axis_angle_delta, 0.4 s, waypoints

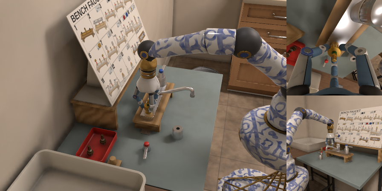R 610 53 110, 0 2 -100, -100 9 0, 30, tips 0 -23 147, 20 12 146, -20 11 146. Base. Camera 463 954 871, 14 -78 -61, -99 -17 -2

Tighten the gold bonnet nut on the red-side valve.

position: 0.0 0.0 0.3; rotation: -0.03 0.33 0.94 0.2; gripper: 3.0; thumb: 0.0 -0.1 0.0; index: 0.1 0.0 0.0; middle: -0.1 0.0 0.0
base: 0.0 0.0 0.0
